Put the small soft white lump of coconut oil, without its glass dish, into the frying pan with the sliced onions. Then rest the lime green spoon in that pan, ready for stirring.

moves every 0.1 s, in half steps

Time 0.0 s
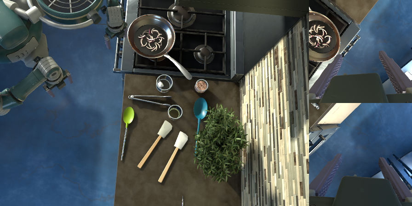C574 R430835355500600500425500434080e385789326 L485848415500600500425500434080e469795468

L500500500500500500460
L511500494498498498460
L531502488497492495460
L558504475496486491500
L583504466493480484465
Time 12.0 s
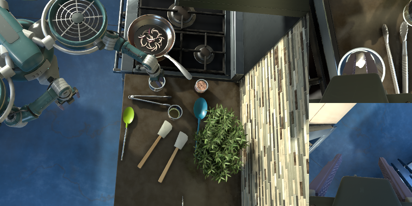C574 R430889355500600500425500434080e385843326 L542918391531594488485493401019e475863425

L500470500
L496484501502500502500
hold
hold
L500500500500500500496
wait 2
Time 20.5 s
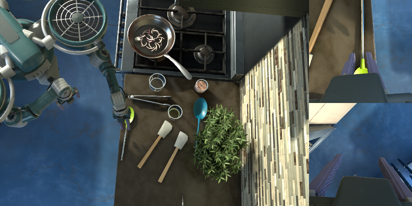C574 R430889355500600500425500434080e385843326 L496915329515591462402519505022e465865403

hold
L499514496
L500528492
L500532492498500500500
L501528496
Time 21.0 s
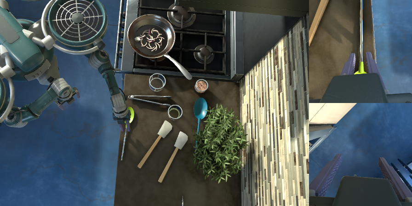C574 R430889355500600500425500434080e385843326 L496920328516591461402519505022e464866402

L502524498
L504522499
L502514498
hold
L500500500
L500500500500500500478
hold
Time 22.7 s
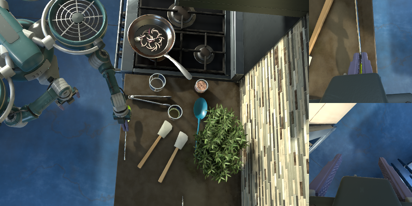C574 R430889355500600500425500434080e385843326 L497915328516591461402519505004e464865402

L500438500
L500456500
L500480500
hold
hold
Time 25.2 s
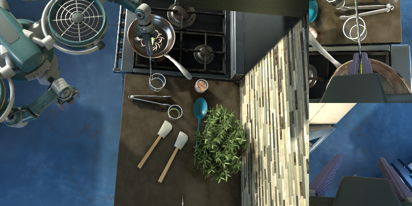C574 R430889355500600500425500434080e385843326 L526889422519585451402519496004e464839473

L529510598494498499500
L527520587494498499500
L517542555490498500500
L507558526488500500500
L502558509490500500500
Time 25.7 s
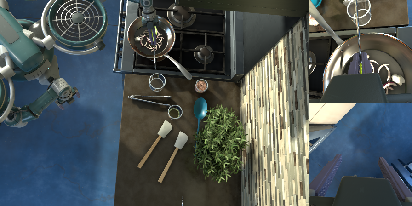C574 R430889355500600500425500434080e385843326 L531898437520580443402519493004e464841474

L502548502494500499500
L500536500
L498526500500500500500
L500514500
hold
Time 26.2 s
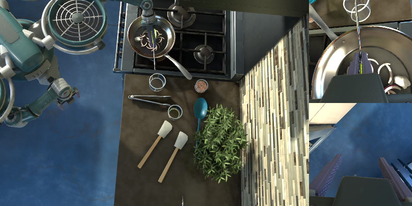C574 R430889355500600500425500434080e385843326 L531905438520579442402519493004e465844473

L500500500
hold
hold
L500500500498500500526
hold
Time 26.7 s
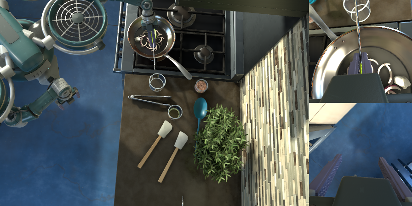C574 R430889355500600500425500434080e385843326 L531905437520578441402519493004e465844473

hold
hold
hold
hold
hold
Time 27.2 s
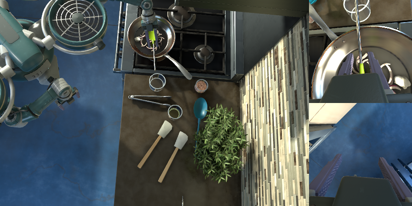C574 R430889355500600500425500434080e385843326 L531905438520578441402520493030e465844473

hold
hold
hold
hold
hold
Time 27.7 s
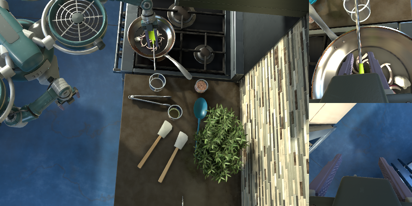C574 R430889355500600500425500434080e385843326 L531905438520578441402520493030e465844473

L499492504
L496476511
L493454523
L489434533
L489422534
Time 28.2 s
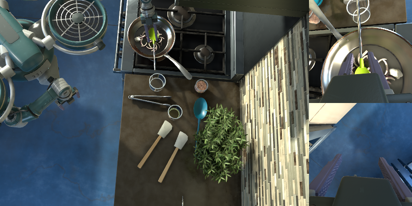C574 R430889355500600500425500434080e385843326 L529895443520578441402520492030e463840475

L490418531
L491430523
L495450515
L496472507
hold
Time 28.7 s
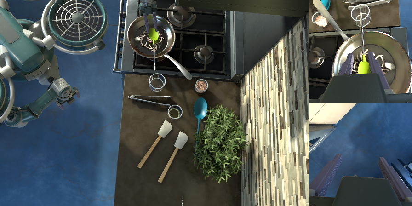C574 R430889355500600500425500434080e385843326 L528881447520579441402520492030e460835477

L498498500
hold
L500500500
hold
hold
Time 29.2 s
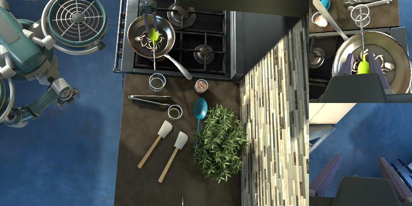C574 R430889355500600500425500434080e385843326 L528881447520578441402520493030e460835477

hold
hold
hold
hold
hold
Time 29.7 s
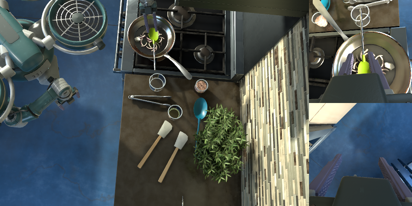C574 R430889355500600500425500434080e385843326 L528881447520578441402520493030e460835477

done
